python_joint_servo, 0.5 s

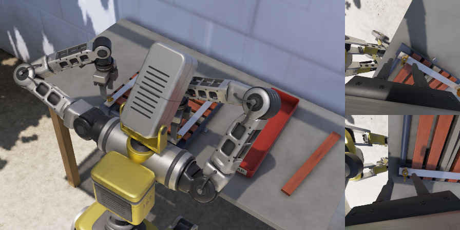R joints 148 14 -106 122 -38 68 -18, 233 -7 934, 0 0 -100, 96 27 0, 50. L joints -15 97 50 134 120 -110 -22, 251 313 935, 1 0 -100, 96 27 1, 50. Torso joints 238. Base. Camera -589 -440 1992, 60 33 -73, 52 -85 4
right.servo_j([2.592, 0.252, -1.852, 2.124, -0.657, 1.179, -0.319])
right.gripper.move(0.050)
left.servo_j([-0.258, 1.685, 0.876, 2.335, 2.099, -1.912, -0.377])
left.gripper.move(0.050)
torso.move(0.238)
base.move(0.000, 0.000, 0.000)

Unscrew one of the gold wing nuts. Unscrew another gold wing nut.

right.servo_j([2.538, 0.208, -1.917, 2.166, -0.742, 1.075, -0.277])
right.gripper.move(0.010)
left.servo_j([-0.311, 1.620, 0.804, 2.388, 1.974, -1.860, -0.395])
left.gripper.move(0.010)
